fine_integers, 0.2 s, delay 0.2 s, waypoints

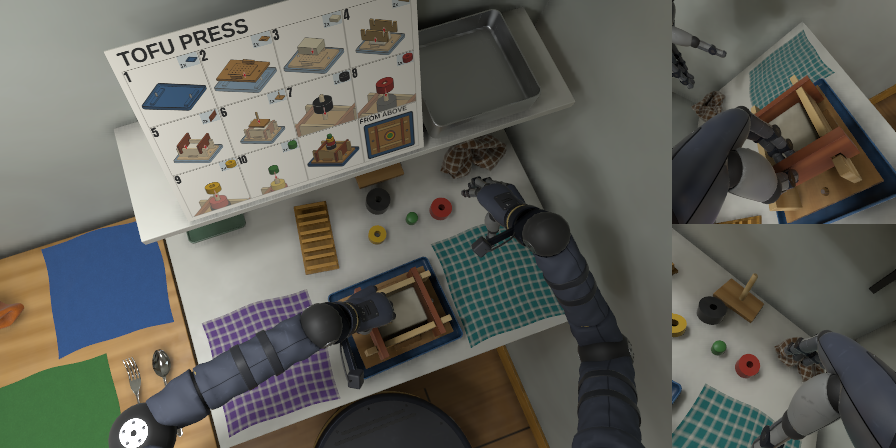R 551 -311 175, 0 0 -100, 100 0 0, 96, tips 15 -12 123, 21 106 124, 4 106 125, -13 107 122, -28 104 102. L 427 -33 125, 0 0 -100, -9 100 0, 7, tips 14 -34 124, 24 -56 126, 6 -57 126, -10 -43 56, -22 -42 51. Base. Camera 341 84 1180, 28 -11 -96, -33 -94 1
55056,-31051,17524,-22215,-22209,8,9600,1492,-1203,12306,2112,10565,12424,394,10633,12532,-1256,10668,12163,-2816,10436,10223,42727,-3296,12543,1367,-31369,-68,735,1425,-3428,12422,2380,-5618,12565,644,-5708,12565,-1035,-4272,5576,-2192,-4176,5122,0,0,0

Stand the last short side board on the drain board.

55058,-31042,17533,-22218,-22212,3,9600,1492,-1200,12307,2112,10562,12425,393,10631,12533,-1256,10666,12164,-2816,10434,10224,42775,-3318,12005,1236,-31379,-64,0,1660,-4818,11964,2266,-4934,12341,604,-5177,12335,-976,-4153,5663,-2152,-4172,5129,-82,1,0
